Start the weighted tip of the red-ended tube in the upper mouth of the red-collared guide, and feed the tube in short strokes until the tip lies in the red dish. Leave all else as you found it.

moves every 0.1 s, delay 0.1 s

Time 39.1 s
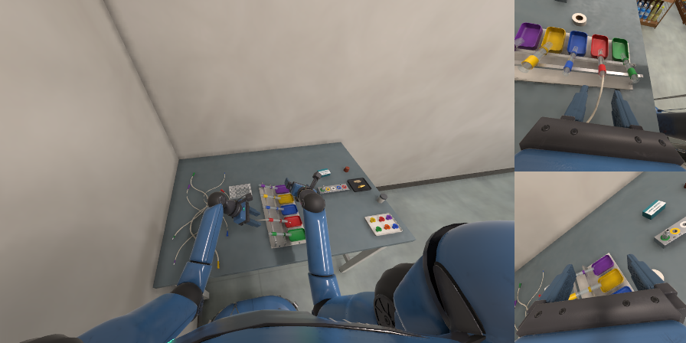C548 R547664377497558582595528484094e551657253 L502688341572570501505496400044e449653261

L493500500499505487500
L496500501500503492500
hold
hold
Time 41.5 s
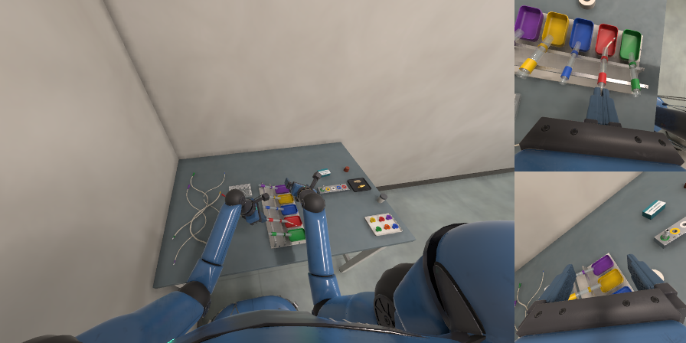C548 R547665377497558582595528484094e551657253 L508687341549587508516500401007e455652262

L500499500500500500530
hold
hold
hold
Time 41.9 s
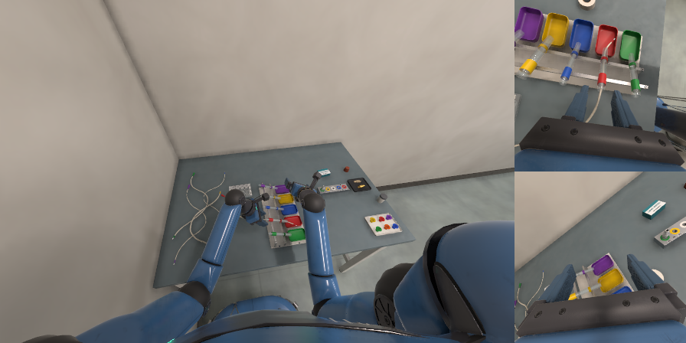C548 R547665377497558582595528484094e551657253 L508687341549587508516500401043e455652262

hold
hold
hold
hold
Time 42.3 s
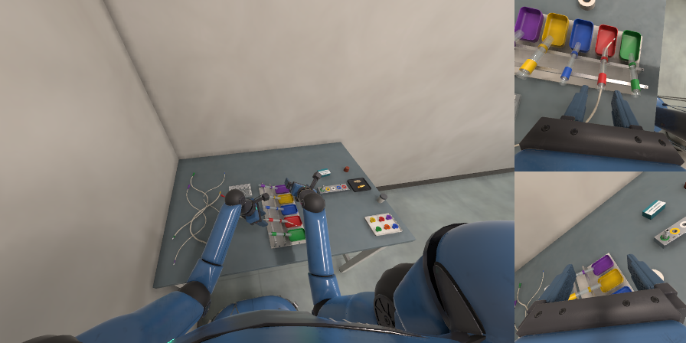C548 R547665377497558582595528484094e551657253 L508687341549587508516500401044e455652262

hold
hold
L499480499501500492500
L497460499502500484500
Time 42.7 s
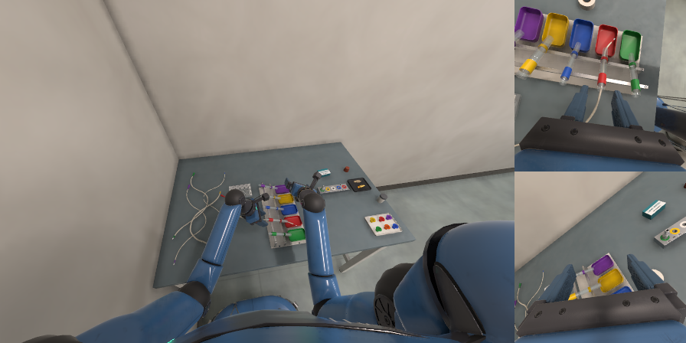C548 R547665377497558582595528484094e551657253 L508687341549587508516500401044e455652262

L493454499503500481500
L491455498503500481500
L488456498503500481500
L487459498503500482500
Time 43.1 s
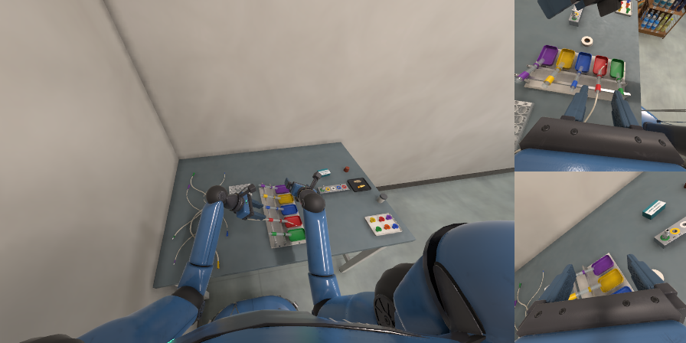C548 R547664377497558582595528484094e551657253 L505666341572568512517500401044e450653260

L491475498502500489500
L497491499
hold
hold
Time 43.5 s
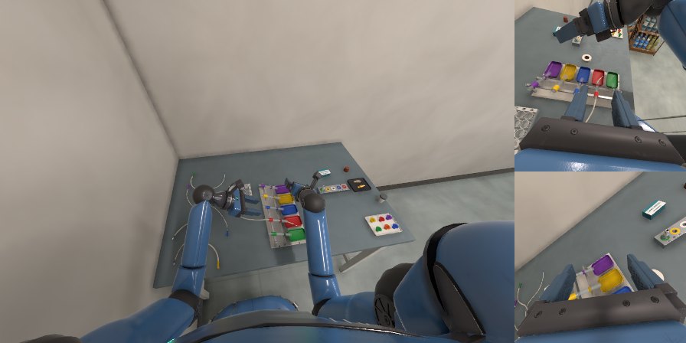C548 R547664377497558582595528484094e551657253 L502657340580558514517500401044e448654258

hold
L500500500
hold
hold
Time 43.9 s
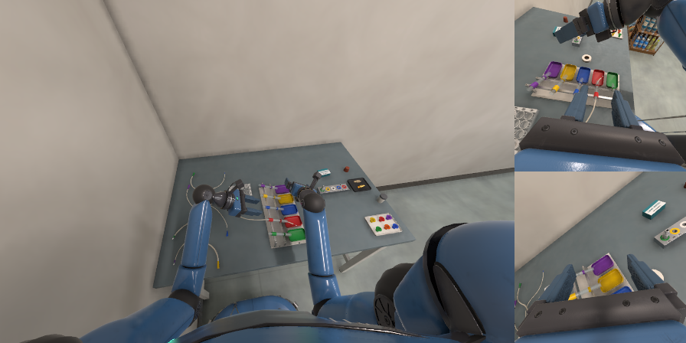C548 R547665377497558582595528484094e551657253 L502657340581558514517500401044e448653258

hold
hold
hold
hold
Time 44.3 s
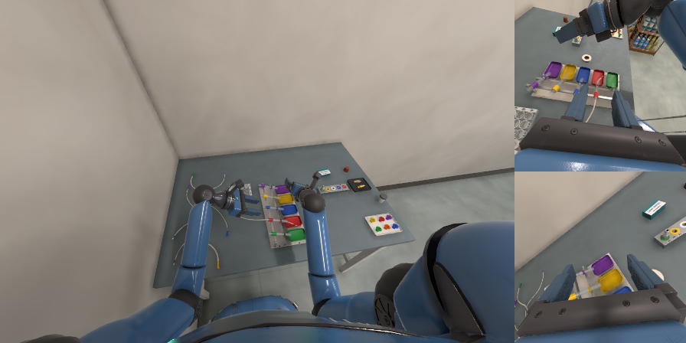C548 R547665377497558582595528484094e551657253 L502657340581558514517500401044e447653258

done
